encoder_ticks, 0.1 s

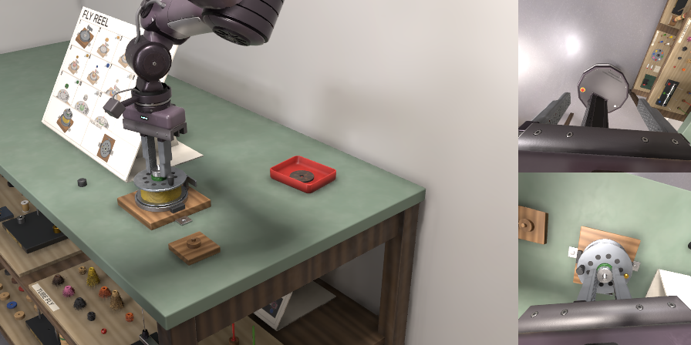R joints -2 57 -13 90 -75 -33 147, 361 -414 84, -1 0 -100, 85 53 0, 23. L joints -27 17 -24 135 12 -104 42, 272 142 191, 0 0 -100, 42 -91 0, 110. Torso joints 930. Base. Camera -707 -124 623, 81 -37 -45, -43 -90 -2
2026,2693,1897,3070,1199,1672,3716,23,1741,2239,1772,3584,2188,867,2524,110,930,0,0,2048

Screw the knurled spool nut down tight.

2021,2688,1907,3071,1200,1662,3762,34,1741,2239,1771,3583,2188,867,2525,110,930,0,0,2048
